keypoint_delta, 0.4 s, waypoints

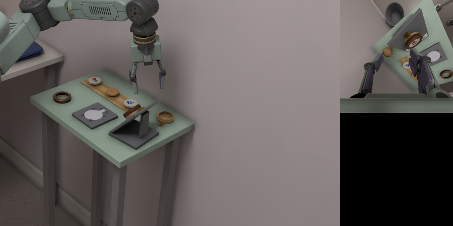R 23 845 1438, 15 99 6, -98 15 -12, 66. Camera 1008, 6 55 84, 99 -10 0

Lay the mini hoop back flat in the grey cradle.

R554551551482508454490494536
